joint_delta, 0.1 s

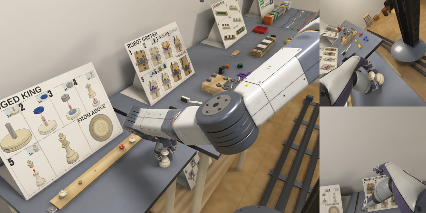R joints 86 44 -78 124 -145 69 -57, 576 -45 492, 39 65 -66, 91 -39 15, 96, tips 15 -12 123, 21 106 124, 4 106 125, -13 107 122, -28 104 102. L joints 37 56 -66 74 109 -65 -105, 431 336 41, -1 0 -100, 22 98 0, 25, tips 15 -27 125, 24 -67 125, 6 -67 125, -10 -42 64, -22 -40 58. Torso joints 904. Camera 81 928 719, 44 -69 -57, -83 -56 3

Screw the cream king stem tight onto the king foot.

R499500499500499500500500 L427573516606510730739501t500500500i500500500m500500500r500500501l500501501
